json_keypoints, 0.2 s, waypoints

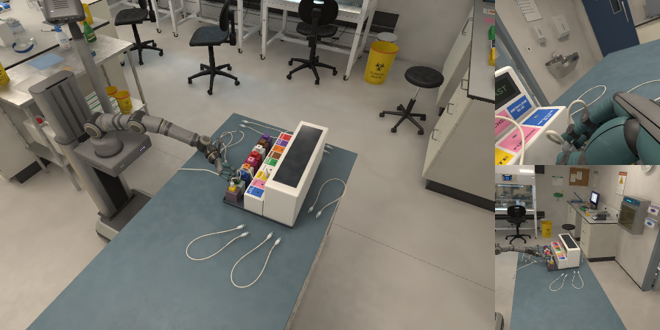R 797 88 983, 90 25 -34, 26 -97 -2, 9, tips 13 27 105, 21 45 106, 5 53 105. Base. Camera 1273 -663 1977, -34 60 -72, 88 48 -1
{"arm": {"points": [688.5, 58.0, 1024.9, 793.3, 102.1, 983.8, 800.9, 73.7, 983.2], "thumb": [12.8, 26.7, 104.8], "index": [20.7, 44.8, 106.2], "middle": [5.2, 52.5, 105.2]}, "base": [0.0, 0.0, 0.000]}

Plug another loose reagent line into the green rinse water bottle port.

{"arm": {"points": [688.8, 58.6, 1023.0, 795.0, 98.3, 982.4, 800.2, 79.0, 982.0], "thumb": [14.8, 50.2, 95.6], "index": [17.1, 32.2, 101.2], "middle": [5.2, 42.0, 101.0]}, "base": [-0.1, 0.1, 0.000]}
